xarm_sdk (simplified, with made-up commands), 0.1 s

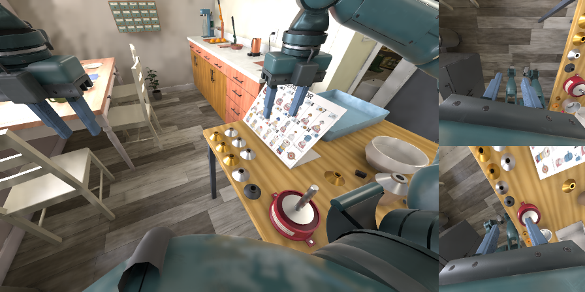R 353 -273 1150, -1 0 -100, -19 -98 0, 56. L 417 148 1160, 0 1 -100, -16 -99 -1, 41. Base. Head -20 44. Camera 107 -28 1337, 68 -25 -69, -34 -94 0
right.set_servo_cartesian([353.4, -272.6, 1150.0, 179.9, 0.4, -11.1])
right.set_gripper_position(431)
left.set_servo_cartesian([417.4, 148.4, 1159.7, -179.4, 0.0, -9.1])
left.set_gripper_position(321)
base.move(0.0, 0.0, 0.0)
head.move(-20.0, 43.7)

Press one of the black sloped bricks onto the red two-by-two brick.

right.set_servo_cartesian([343.9, -319.9, 1128.5, 179.9, 0.4, -15.9])
right.set_gripper_position(420)
left.set_servo_cartesian([417.2, 148.1, 1159.9, -179.3, 0.0, -9.1])
base.move(-0.1, 0.1, 0.0)
